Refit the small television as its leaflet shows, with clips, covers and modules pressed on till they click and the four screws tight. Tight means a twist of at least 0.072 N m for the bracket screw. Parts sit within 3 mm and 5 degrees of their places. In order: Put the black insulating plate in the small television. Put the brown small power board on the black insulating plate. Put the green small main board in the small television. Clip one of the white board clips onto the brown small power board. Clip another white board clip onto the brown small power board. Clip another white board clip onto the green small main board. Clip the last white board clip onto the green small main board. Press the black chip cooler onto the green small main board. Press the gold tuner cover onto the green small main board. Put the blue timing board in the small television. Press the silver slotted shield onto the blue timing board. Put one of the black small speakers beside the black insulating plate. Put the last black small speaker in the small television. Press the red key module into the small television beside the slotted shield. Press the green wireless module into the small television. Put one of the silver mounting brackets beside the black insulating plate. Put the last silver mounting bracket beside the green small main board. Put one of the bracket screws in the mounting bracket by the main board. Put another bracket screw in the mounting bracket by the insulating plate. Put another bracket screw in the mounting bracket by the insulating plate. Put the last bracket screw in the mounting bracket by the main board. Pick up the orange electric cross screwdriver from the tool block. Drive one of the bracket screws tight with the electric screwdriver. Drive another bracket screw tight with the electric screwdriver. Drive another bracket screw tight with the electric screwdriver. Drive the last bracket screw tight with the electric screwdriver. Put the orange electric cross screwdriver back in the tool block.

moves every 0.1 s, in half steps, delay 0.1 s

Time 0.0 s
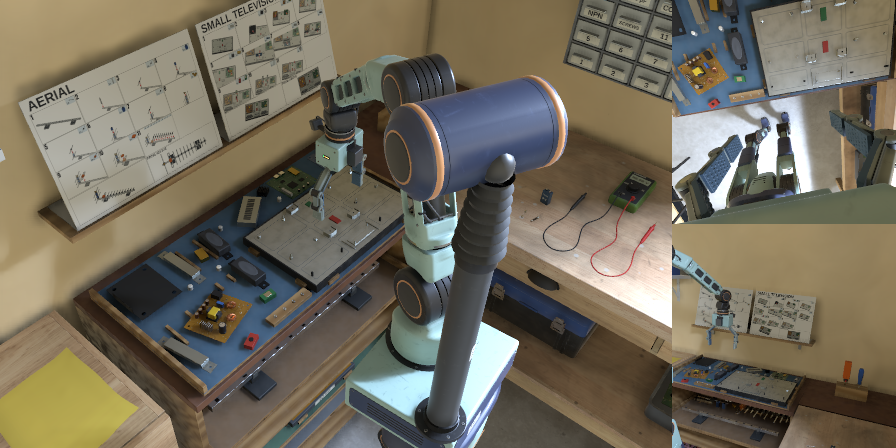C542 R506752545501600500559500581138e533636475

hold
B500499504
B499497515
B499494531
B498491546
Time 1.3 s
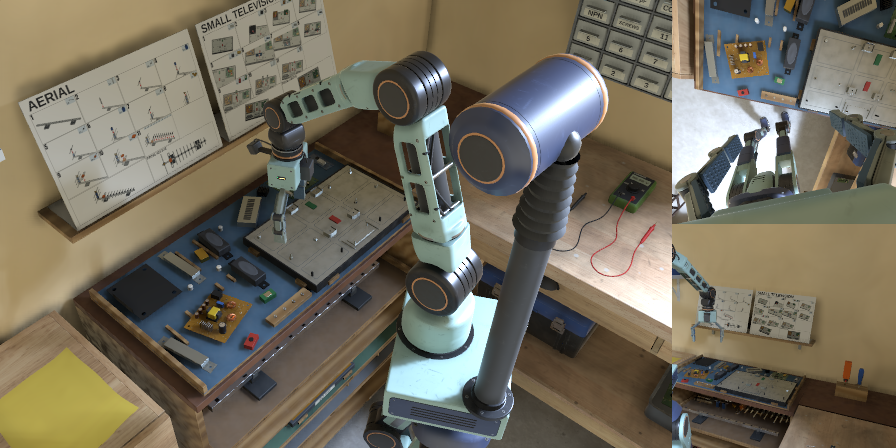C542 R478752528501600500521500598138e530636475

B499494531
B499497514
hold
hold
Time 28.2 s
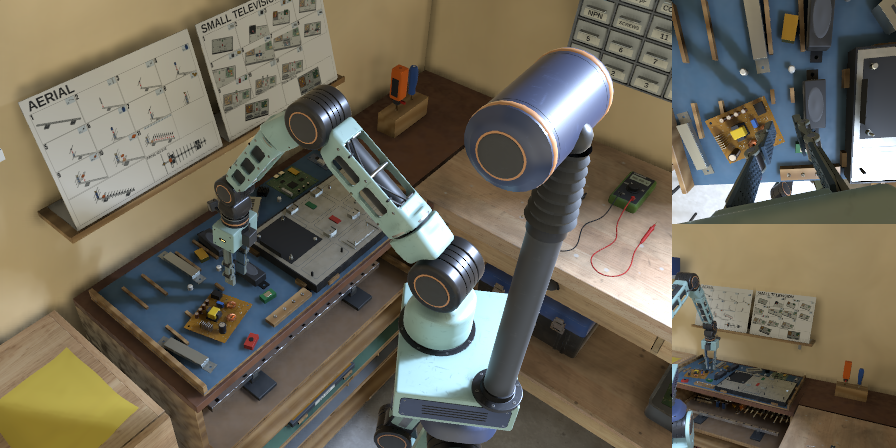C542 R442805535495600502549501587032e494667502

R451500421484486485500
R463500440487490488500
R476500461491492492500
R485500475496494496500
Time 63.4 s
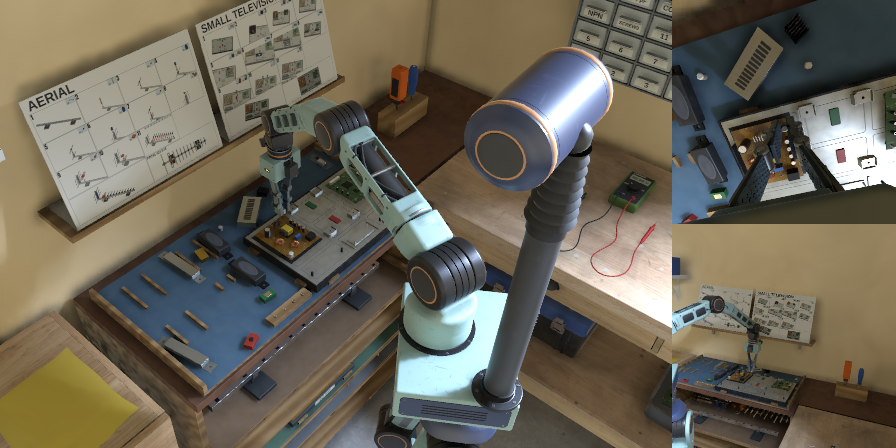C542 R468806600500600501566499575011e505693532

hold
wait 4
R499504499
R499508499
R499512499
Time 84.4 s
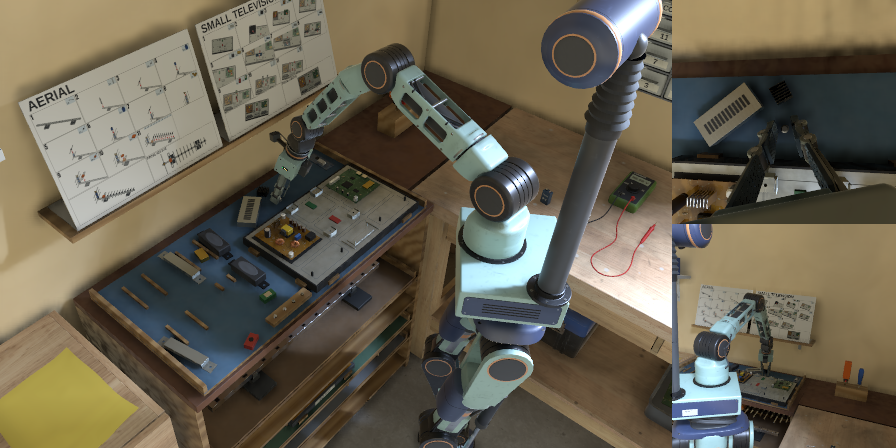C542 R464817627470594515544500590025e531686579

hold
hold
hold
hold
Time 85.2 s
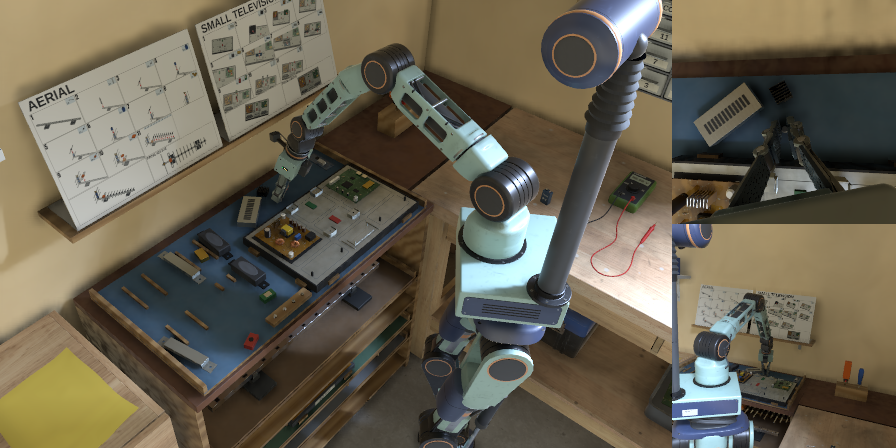C542 R464817627470594515544500590012e531686579

R507462504
R536456517500506500500
R569464535500510500500
R592474548499514501500
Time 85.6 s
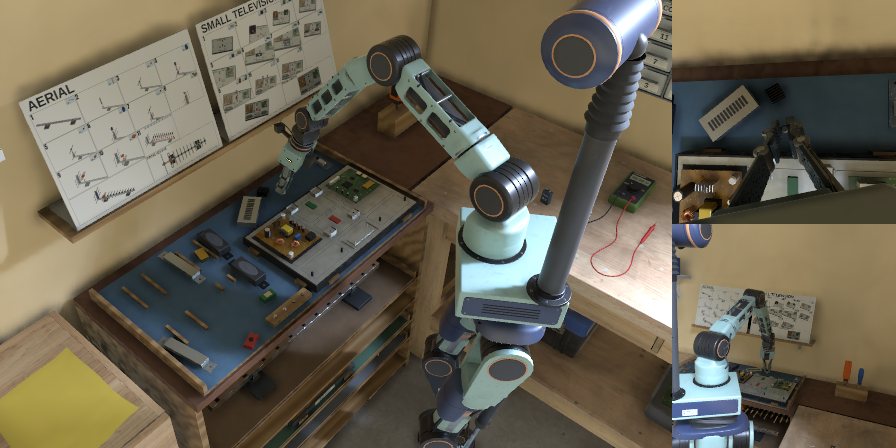C542 R469810629470594516547500589012e534681578

R605480555499516501500
R606486553499514499500
R608484555500514497500
R604486553501516499500
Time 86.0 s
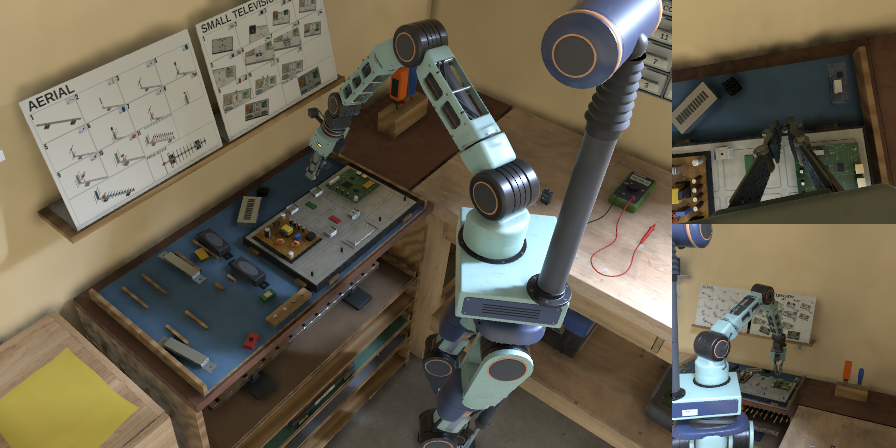C542 R494805642472594519557500582012e551672585

R601486553500516500500
R586490545500512500500
R569494535500510500500
R540504519
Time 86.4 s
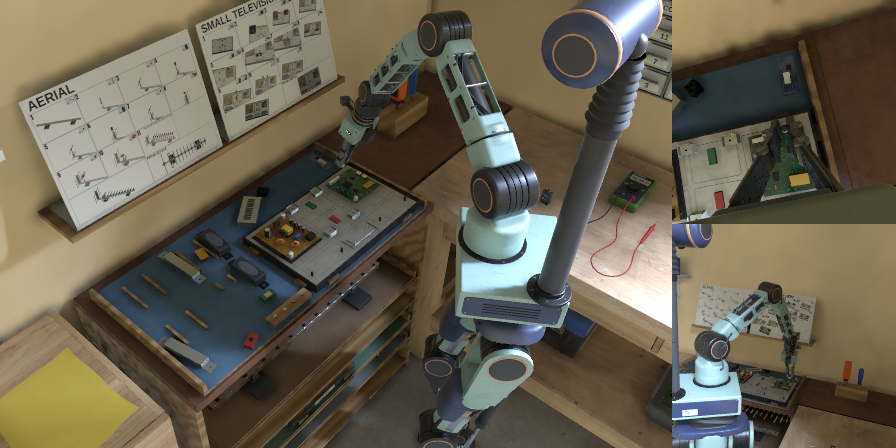C542 R513803652473594522565500576012e562670589

R519512509500504497500
R506512505
R499508501
R500504500
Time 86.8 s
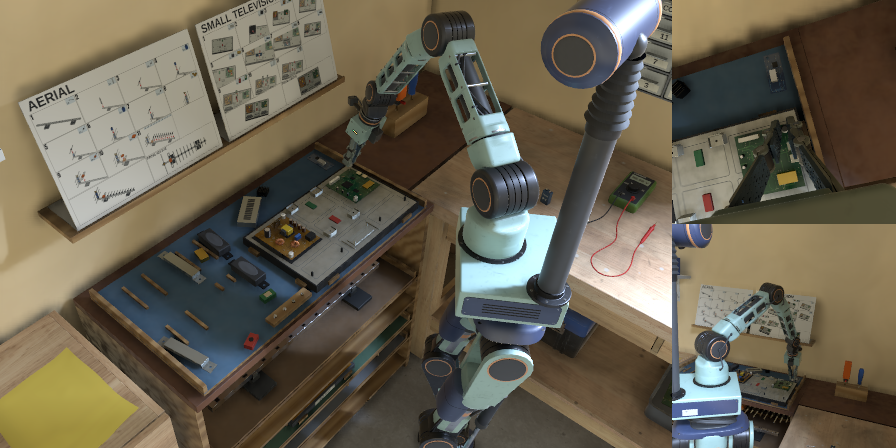C542 R516805653475594522566500575012e563671589

hold
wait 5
R500502497
R500506494
R498512496
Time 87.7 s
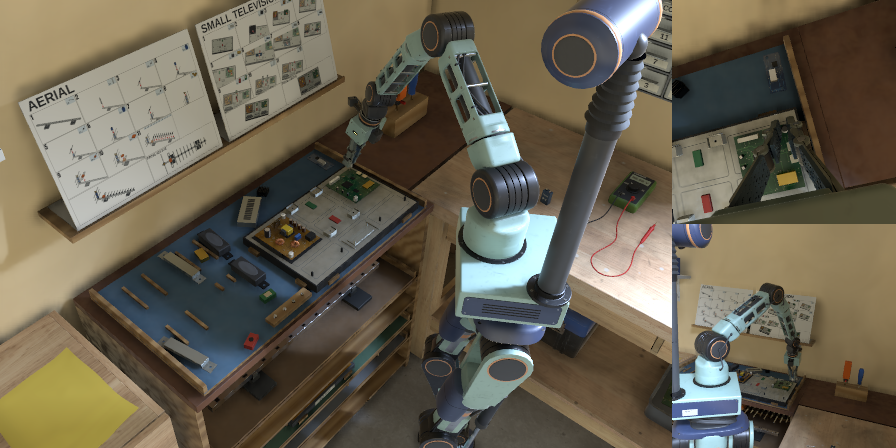C542 R516805653475594522566500575012e562671590

R499514499
R499514501
R500512500
R500508500
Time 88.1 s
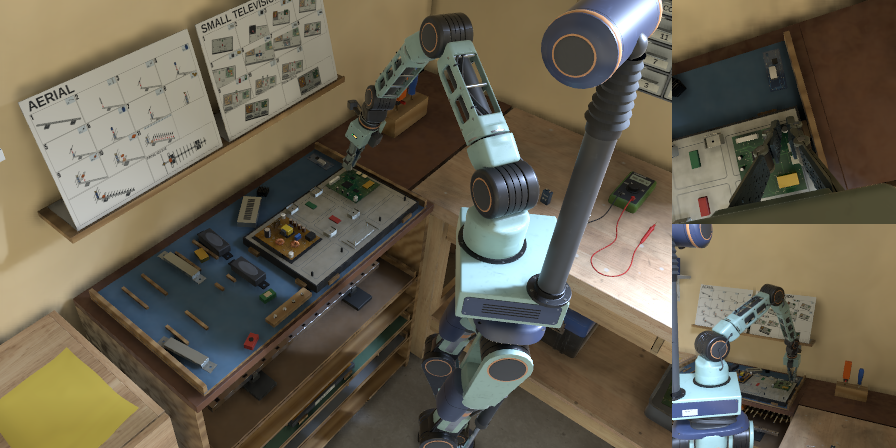C542 R516808653475594522566500575012e562673591

hold
hold
R500512500
R499520501
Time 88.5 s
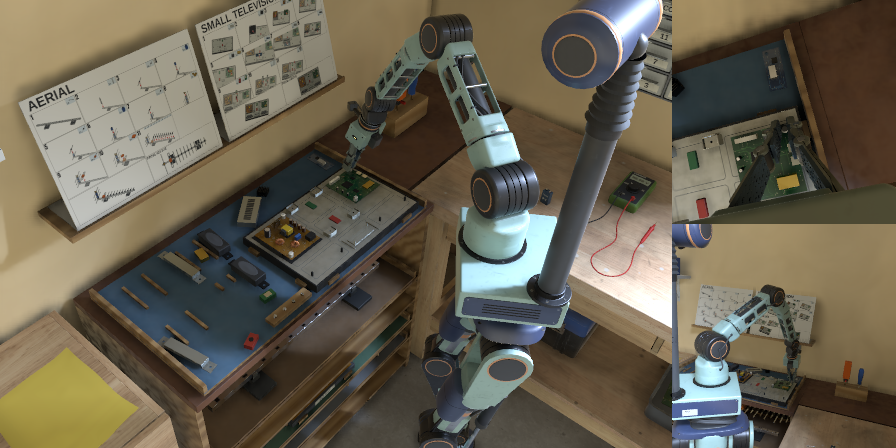C542 R516809653475594523566500575012e562673591

R497524500
R496528502
R496530502
hold
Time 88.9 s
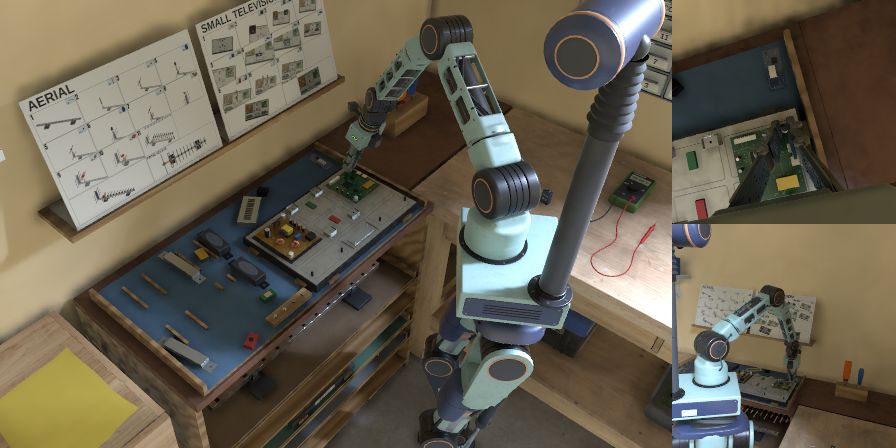C542 R516809653475594523566499575012e562674591

R496532502
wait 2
R497522500
R497512500
R497506500
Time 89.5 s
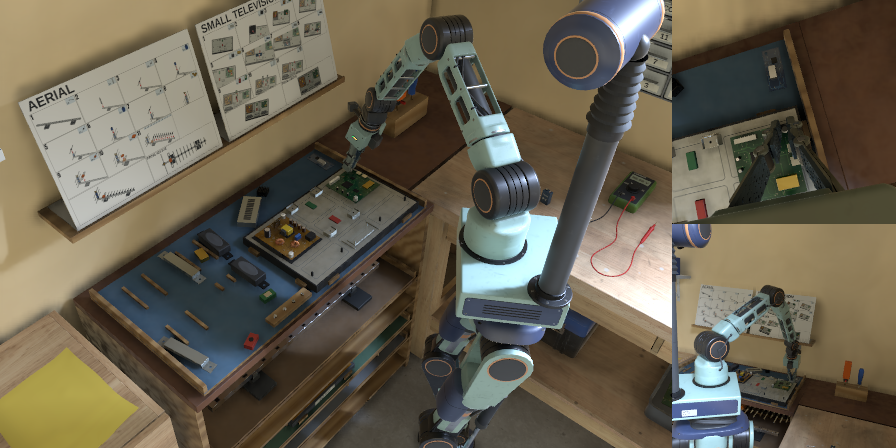C542 R516809653475594523566500575012e562674591

R497500500
R499498499
R499496499
hold
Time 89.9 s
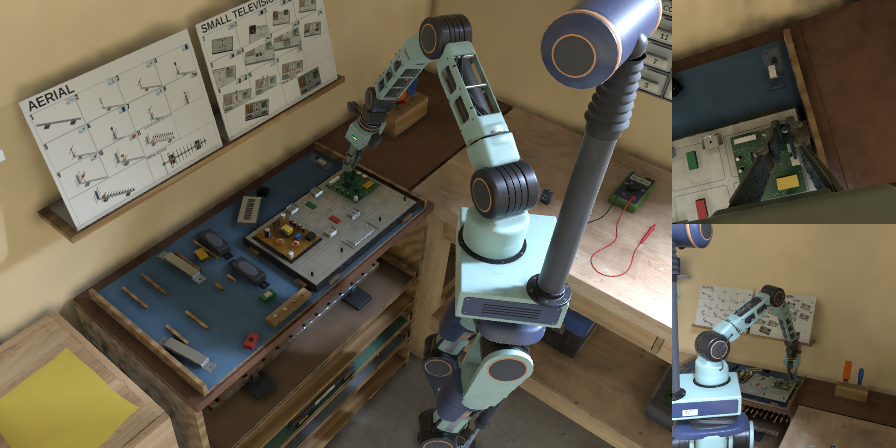C542 R516809653475594523566500575012e562673591

hold
hold
R499496499499498501510
R499496499499498501508
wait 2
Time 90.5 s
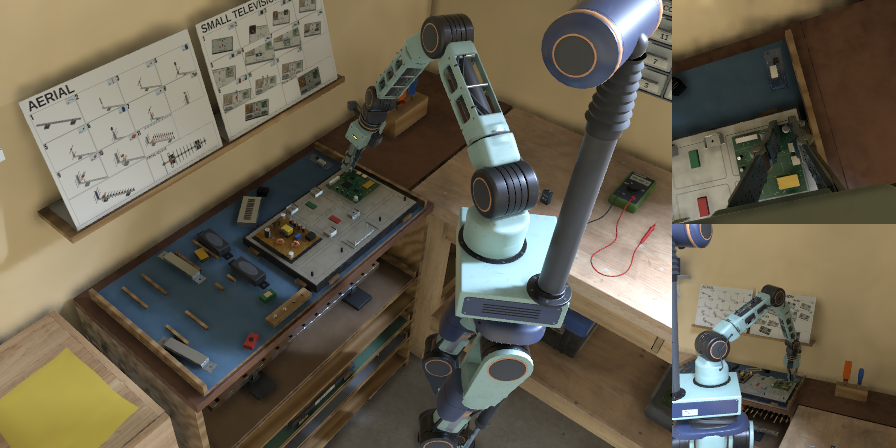C542 R515808652474594522566500575020e562673591

hold
R501500501
hold
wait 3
R497482497504498498500
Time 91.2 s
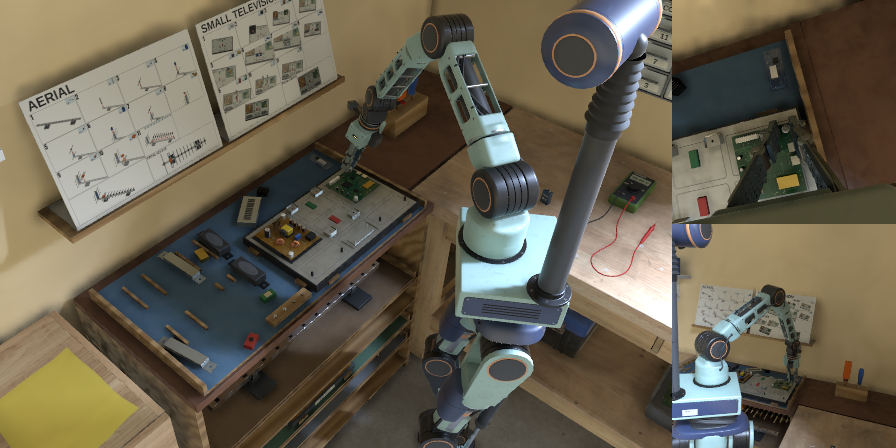C542 R515808653474594522566500575020e563673591

R490466493507490496522
R472470480517470485500
R458488469525454477500
R445498459529444469500
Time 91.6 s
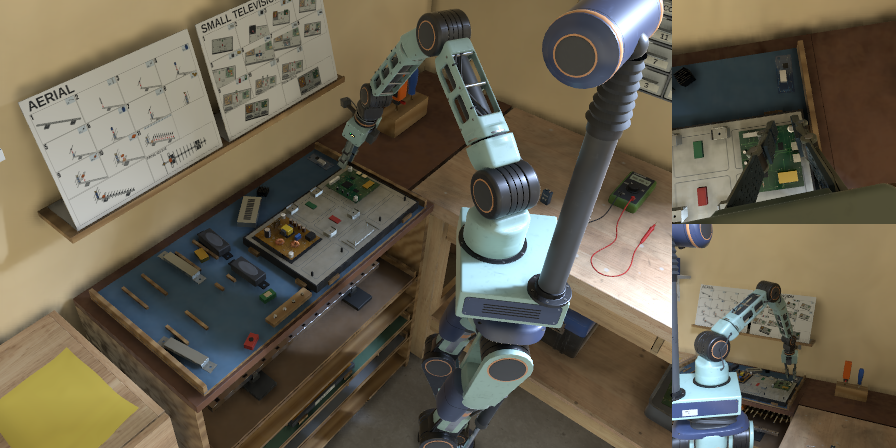C542 R512803650477594526553489584032e559669587

R446500461531442466500
R446502461530442465500
R448504459527442462500
R448502459527442460500
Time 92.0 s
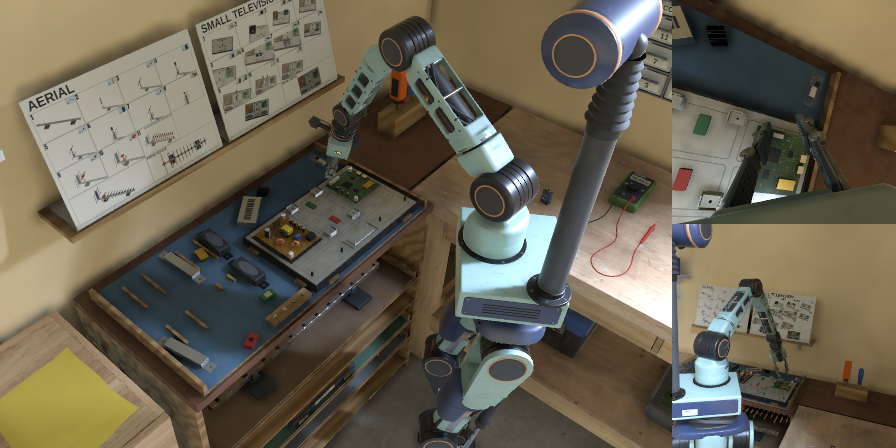C542 R500803642486591539508462592042e539668572

R446502458526444458500
R446502461523446458500
R446502461521446457500
R449502461520448453500
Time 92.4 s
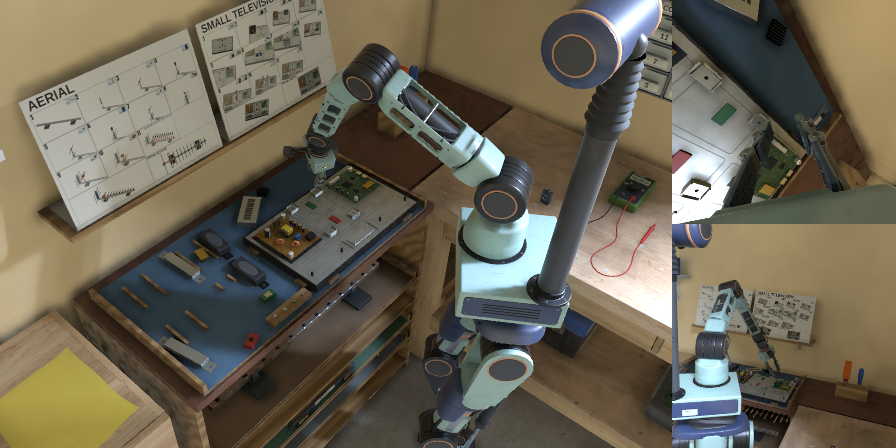C542 R489803633494586550456453576042e520673551

R448502459521448451500e448550410
R449502461520450450500e458548419
R448502462515452449500e468546437
R441504469514452447500e473548458
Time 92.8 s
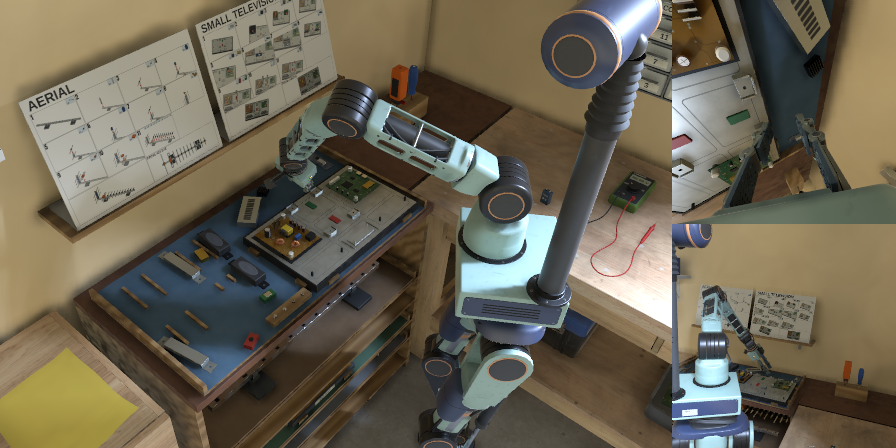C542 R476803624505578563413472541042e508685530

R434508479513454449500
R421516508510466460500
R416522537506480476500
R429524549501492490500
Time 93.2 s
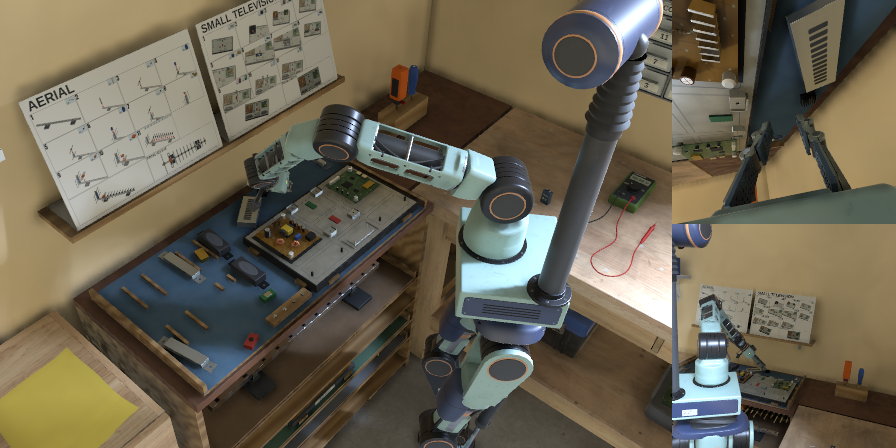C542 R462805624510571570402497517042e504694529

R448518544
R466512531500498503500
R479510519
R490508507
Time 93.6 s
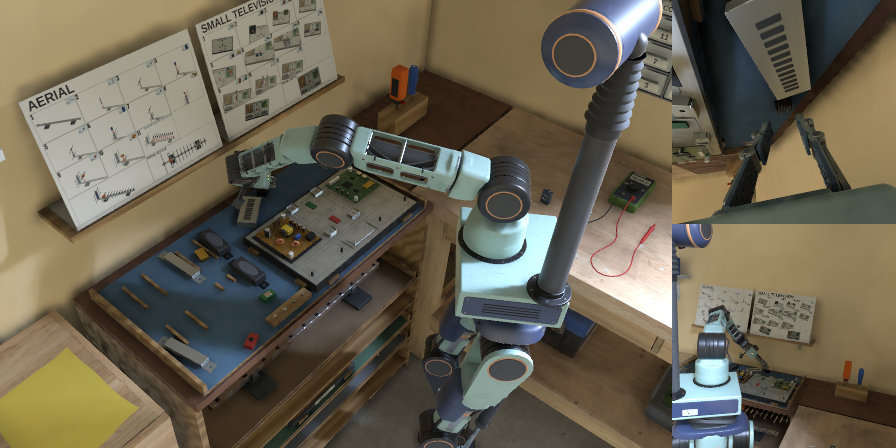C542 R451809632511571570401500515042e503708540

R497506503
hold
R500500500500500500500
hold
hold
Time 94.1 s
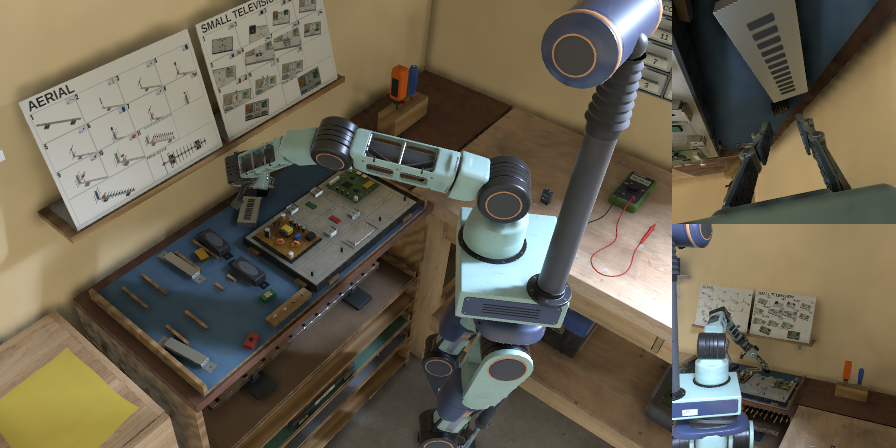C542 R451810632510571570401500515042e503710541

hold
R511492491
R523484481
R537472466
R550466456
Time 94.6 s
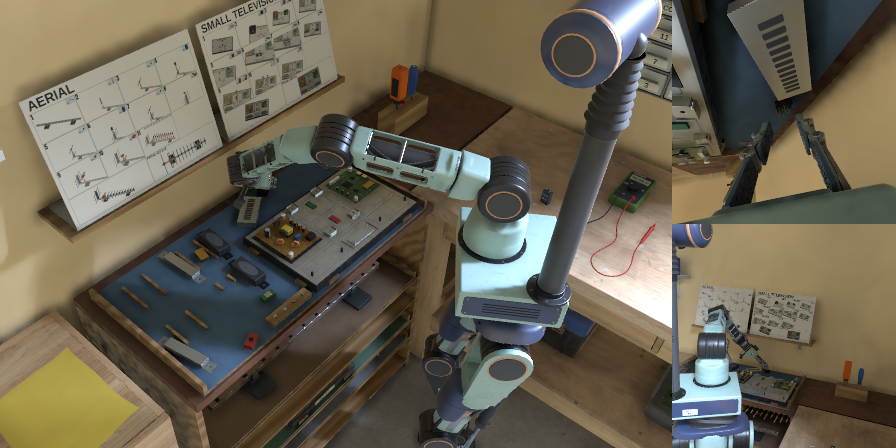C542 R453808630510571570401499515042e503706539

R550464456
R544470462
R532478475
R519486485
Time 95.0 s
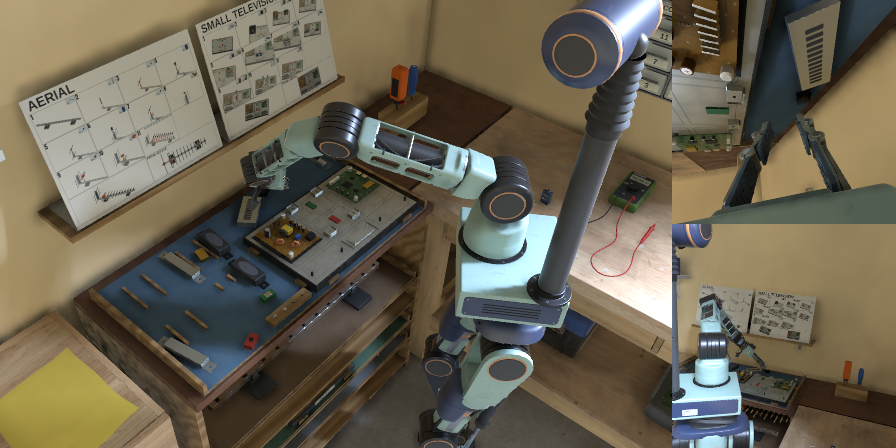C542 R464801620509571570401499514042e505690527

R510494493
hold
hold
hold
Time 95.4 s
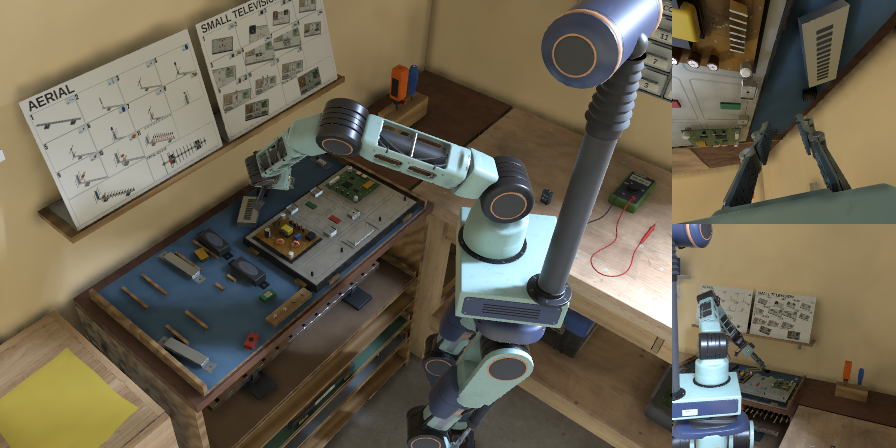C542 R466799619510571570401499515042e506689526

hold
B501503500
B503508500
B505514500
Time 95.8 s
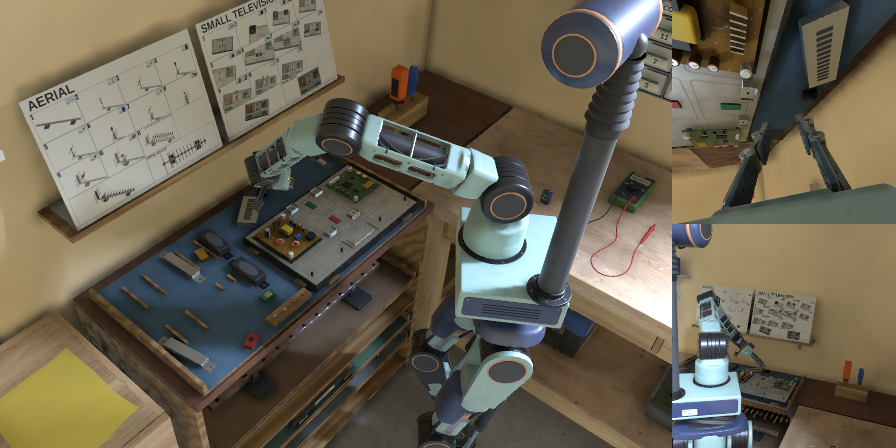C542 R465799618510571570401499515042e505689525

B508520500
B510525500
B511529501
B512532501
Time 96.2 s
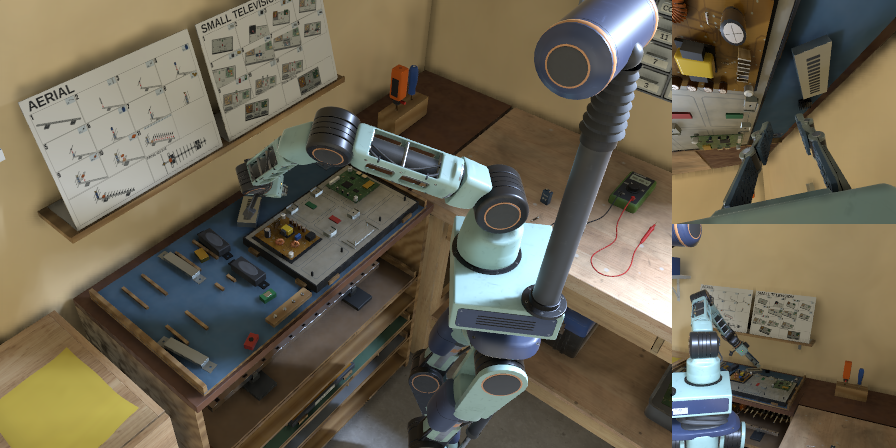C542 R460800608510571570401499515042e500689515

B513535500
B514536500
B514536500
B513534501
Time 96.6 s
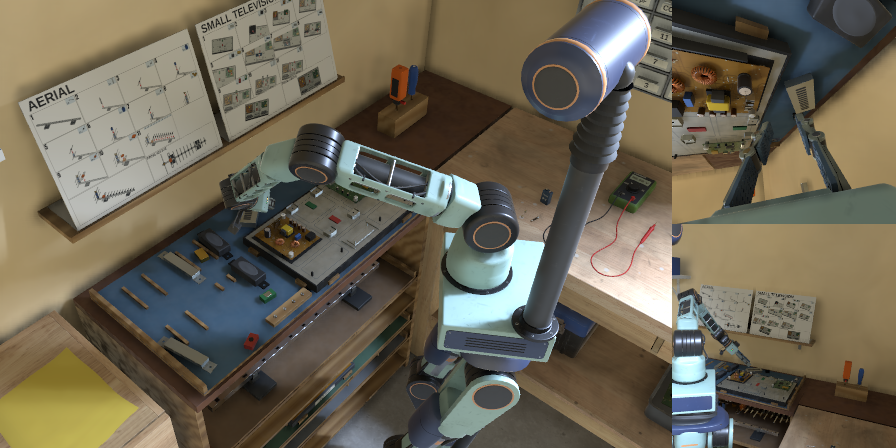C542 R453799595510571570401499515042e494689505

B512532501
B511529500
B509525500
B508521500
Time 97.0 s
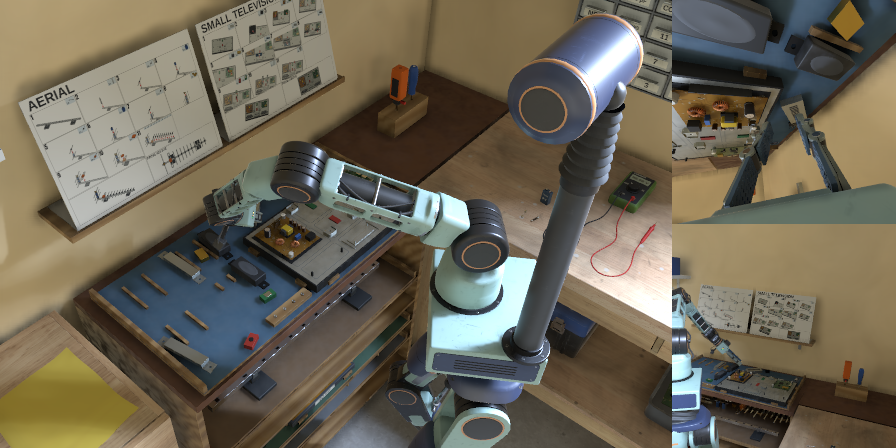C542 R445799581510571570401500515042e485689489

B506515500
B504509500
hold
hold
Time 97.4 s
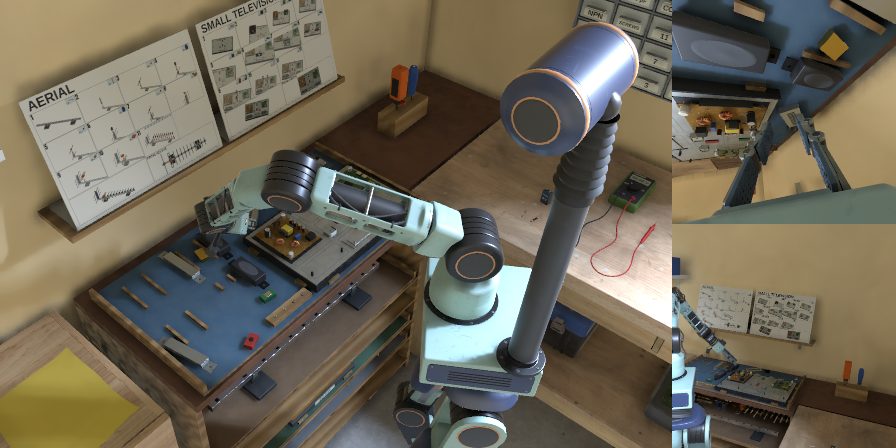C542 R443799577510571570401500515042e483689484

hold
R502502513496508513493
R504504528494516527500
R507504551487526543500
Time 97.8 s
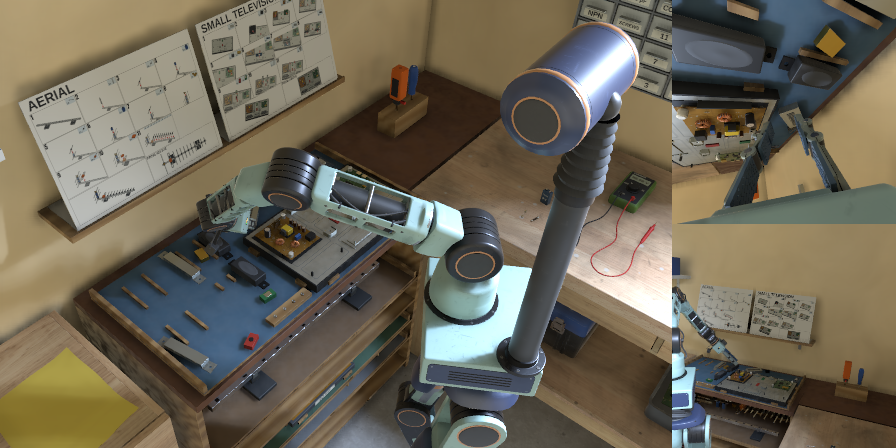C542 R443800579508572569402493519035e483689485

R509508563483534556500
R511506570478540562500
R512508572475542562500
R511506576474544560500
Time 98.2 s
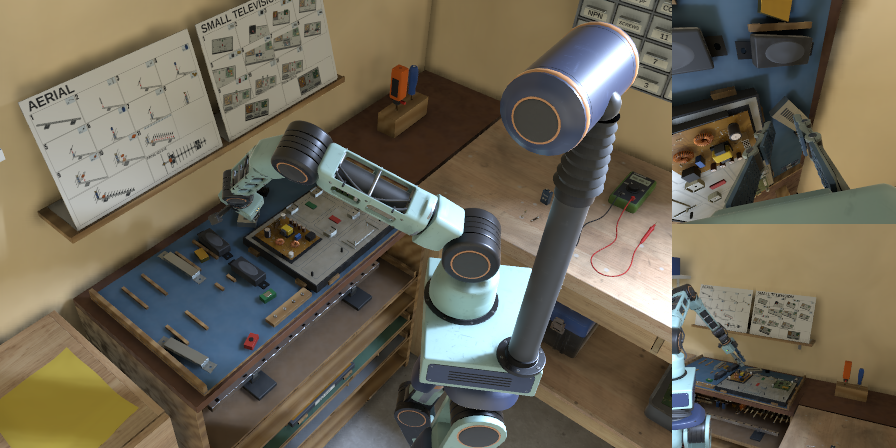C542 R445801592493581558420461546035e487684499

R511508573471544558500
R511506573465546555500
R512506572464546554500
R511504573461544551500
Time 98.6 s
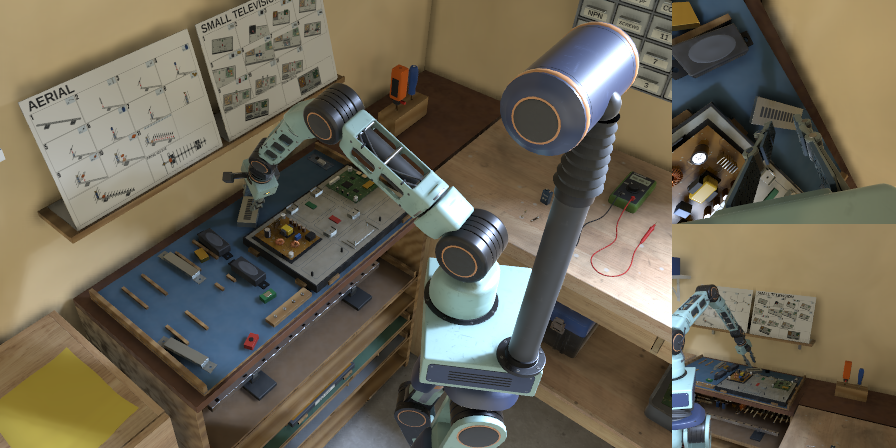C542 R448804608476586544462450578035e501681526

R512506572458546551500
R512504572456544547500
R511506568455542542500
R509504561460536537500
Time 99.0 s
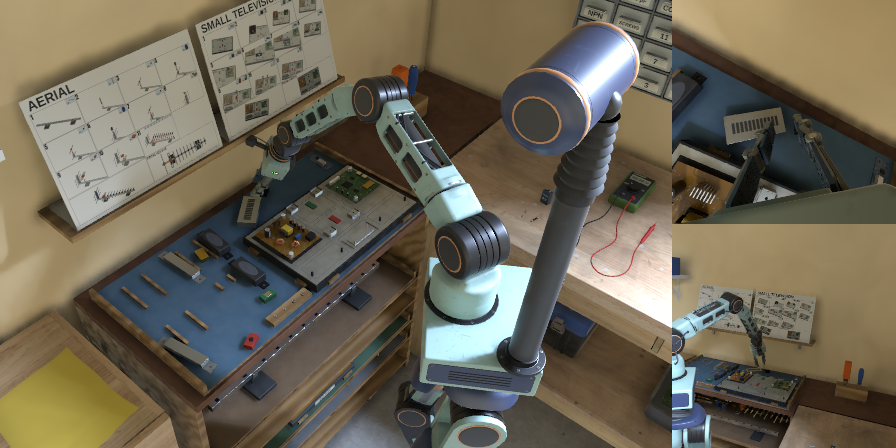C542 R450805623458586529508472596035e525688551

R509506546467528529500
R505504530477518519500
R503504517485510510500
R500502508492506506500
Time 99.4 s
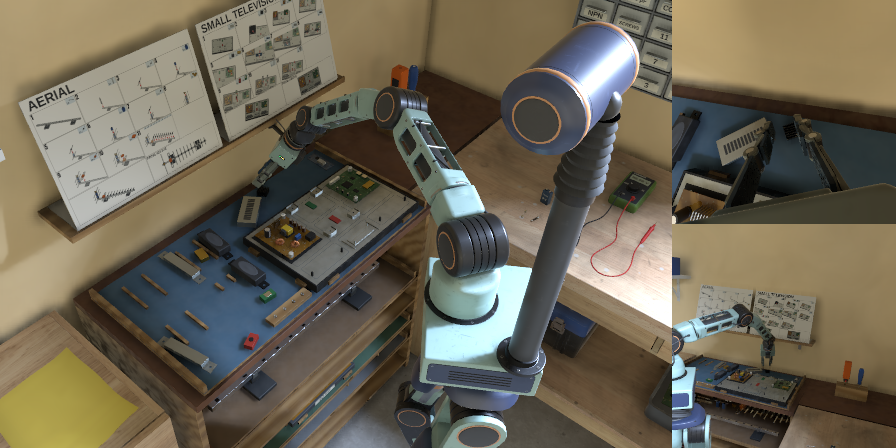C542 R452806633447583519530497595035e537701562

R499502504496504504500
hold
hold
hold
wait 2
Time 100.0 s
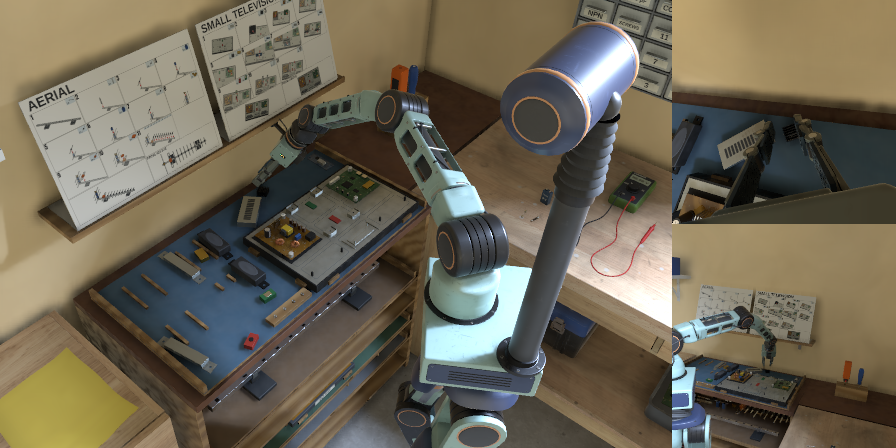C542 R451806634446582518532500595035e538704563

R506518505500492500503
R509536511501484499500
R507546507500488500500
R500536500
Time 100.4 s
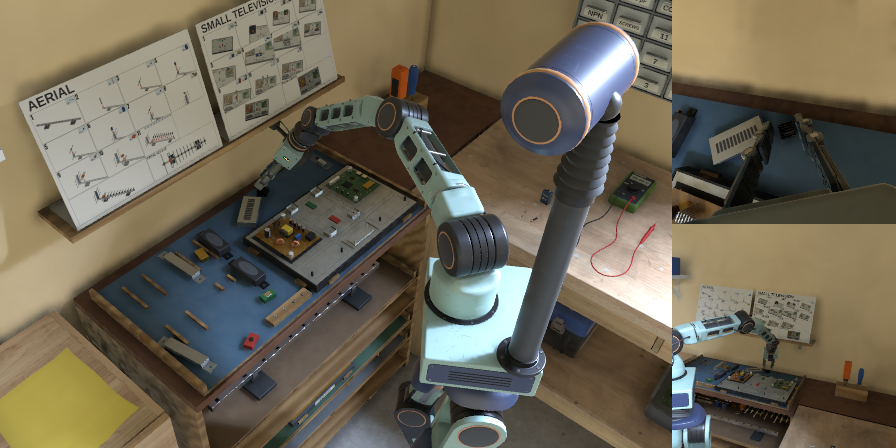C542 R453811635445582515525500597038e539710564

R501528499
R500520500
R499512499
hold
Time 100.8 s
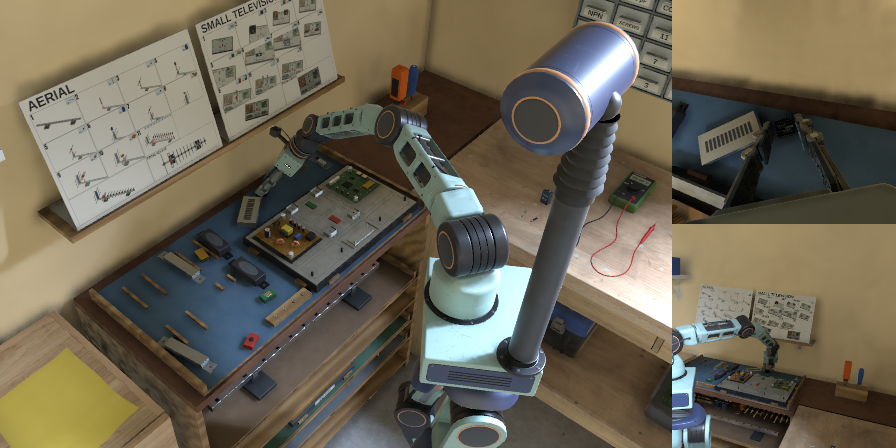C542 R453817635444582514525500597038e539716564

hold
R500500500500500500462
hold
hold
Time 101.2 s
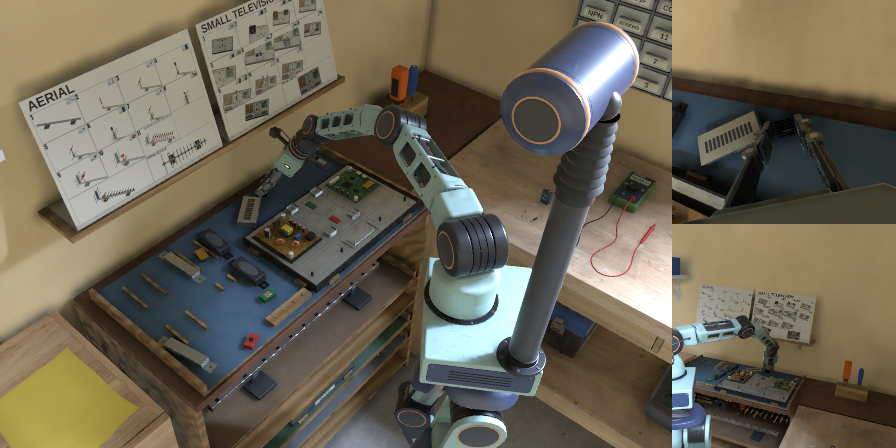C542 R453817635444582514525500597030e539716564

hold
hold
hold
hold
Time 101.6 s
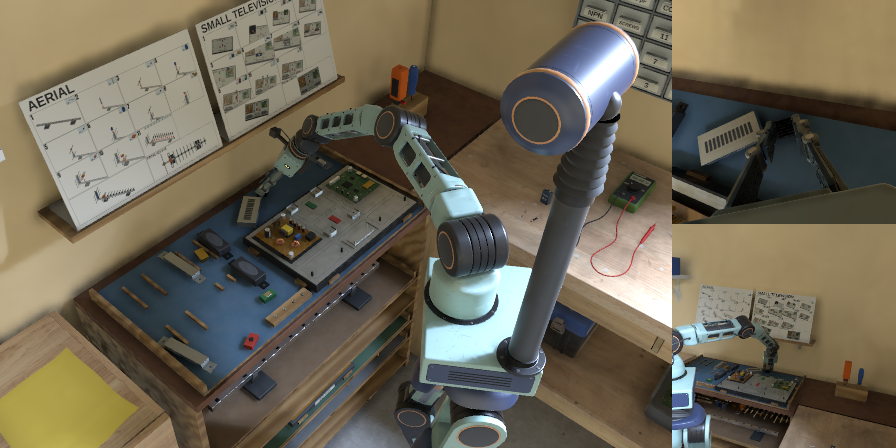C542 R453817635444582514525500597029e539716564

hold
R500482500
R501460499
R512440493
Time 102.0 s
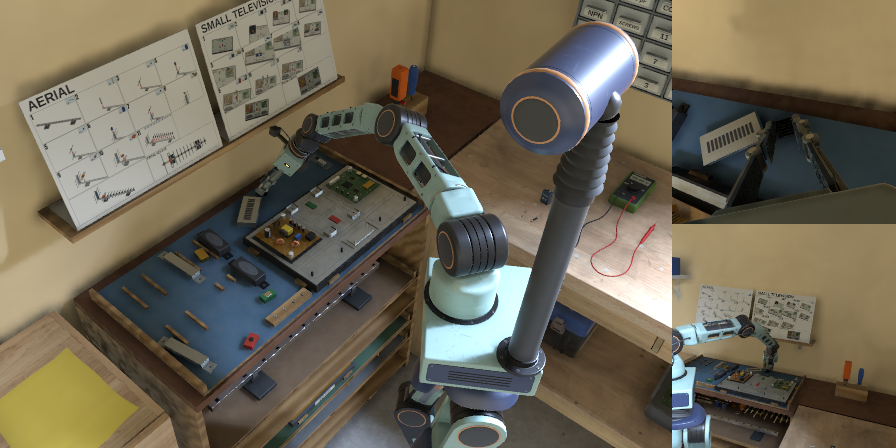C542 R453814635444582514525500597029e539715564

R525436485497504497500
R543452486488524489500
R559478490480546484500
R562494495480558481500
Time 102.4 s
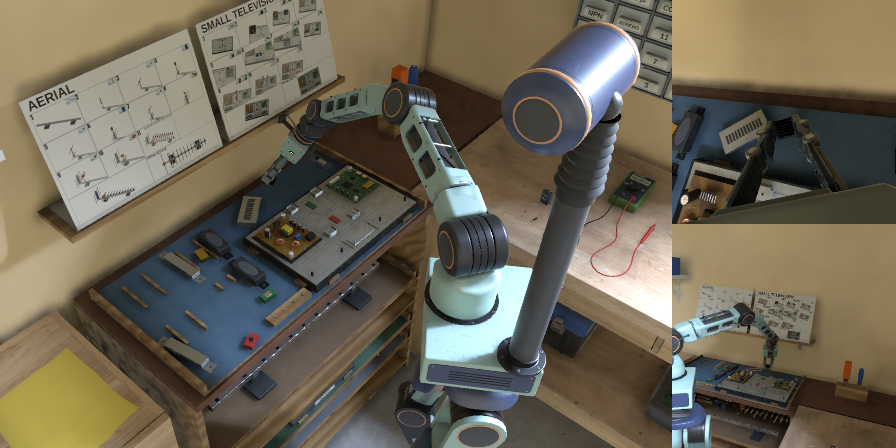C542 R460803632450585517537503593029e542699562

R561498499482562481500
R558500502485562481500
R558502502488562483500
R558502502492564485500
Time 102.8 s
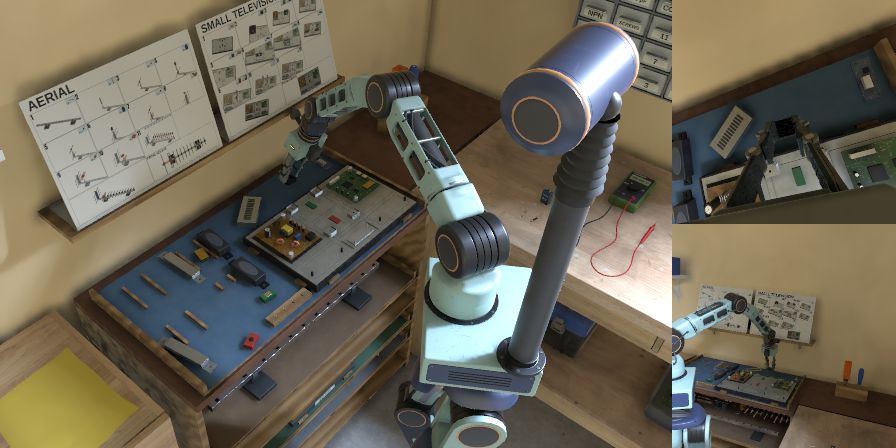C542 R473803632471593524575506566029e532688555

R558502502497566486500
R557500504501566487500
R558502502504566487500
R558502502508564488500
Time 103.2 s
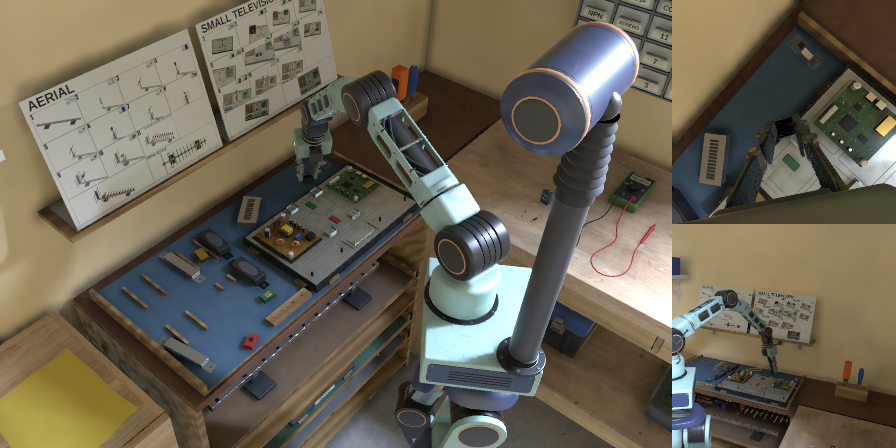C542 R486802633493595531597499522029e519684546

R558502500510564490500
R558502500514564491500
R558502502518562492500
R555502502522560494500
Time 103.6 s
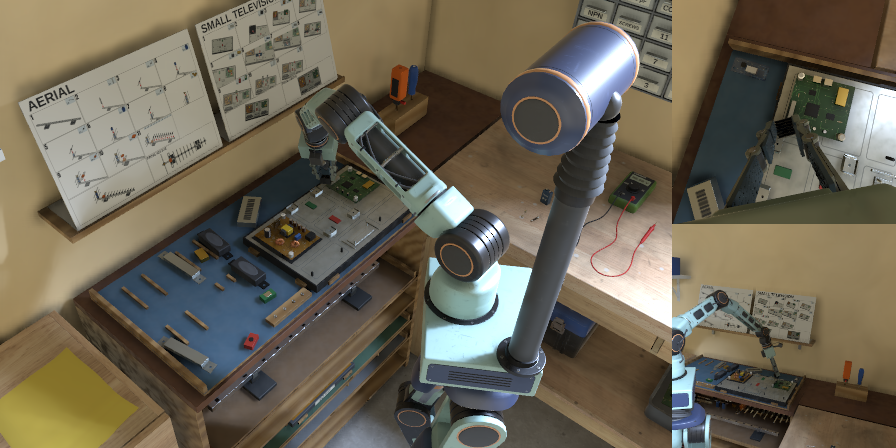C542 R499802633516591537596493474029e506688537

R554502501524556495500
R544506500521546495500
R535508500517534497500
R521510501513522498500
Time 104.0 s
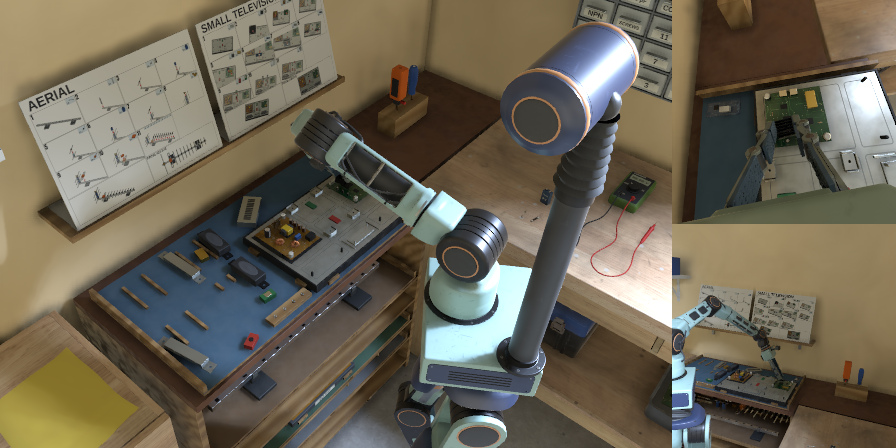C542 R510803634534584542580497440029e496698530

R511514500
R503512500501504499500
R500508500
R500504500500500500500
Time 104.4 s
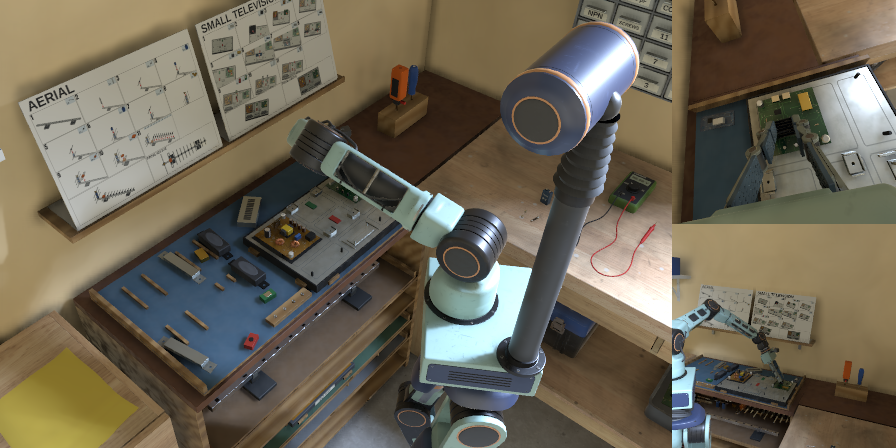C542 R512805634538582543575499434029e494703528

hold
hold
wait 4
R500500500503500497500
R500502503508500494500
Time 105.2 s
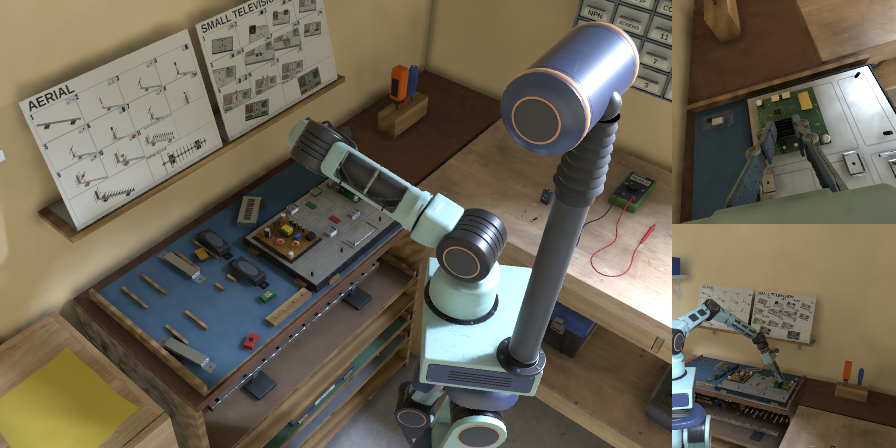C542 R512805634538582543575500434029e494703528

R500502503508502494500
R500502503505502494500
R501508501504500496500
R501514499
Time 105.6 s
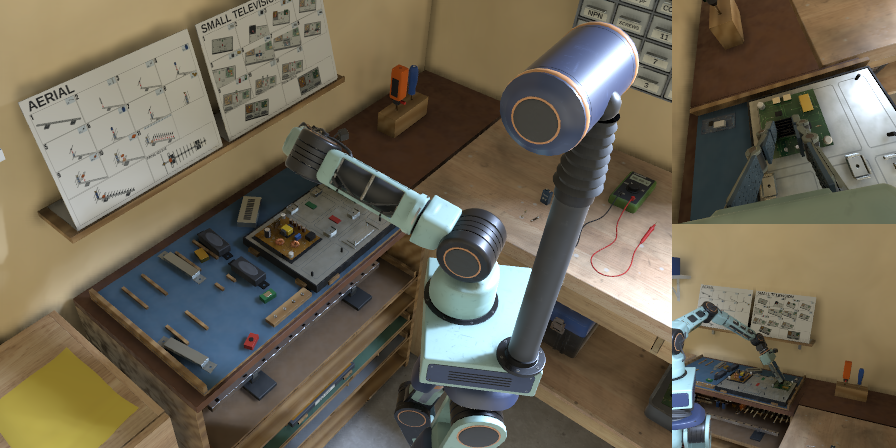C542 R512806634542578546575500433029e491707526

R500508500
R501506501
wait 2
R501514501499500501500
R503524503
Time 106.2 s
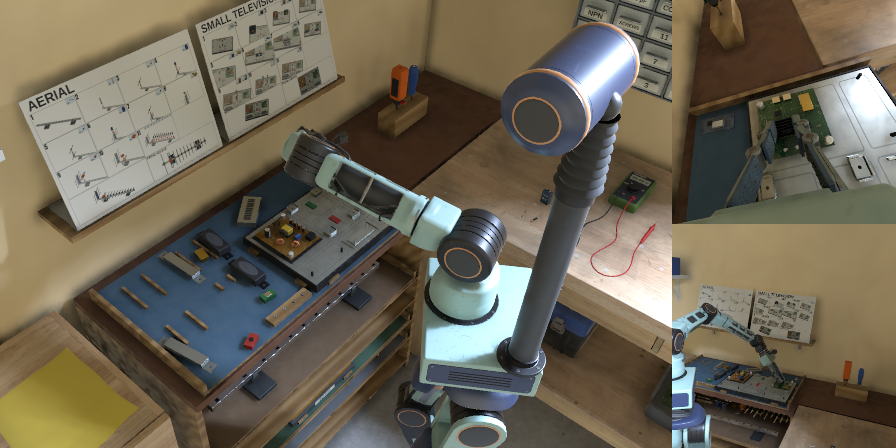C542 R512807634542577548575500434029e490709525

R503530503
R503534503497500503500
R503536503
hold
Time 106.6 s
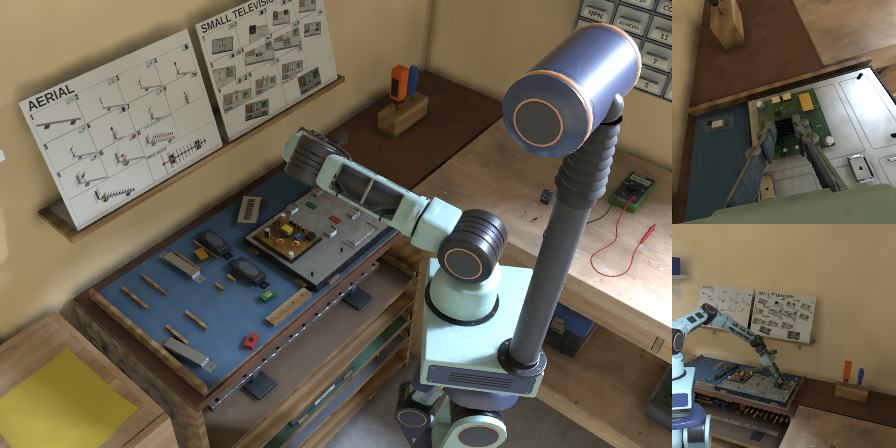C542 R512807634542577548575500434029e491709526

hold
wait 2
R501526501
R501514501497502500500
R500506500
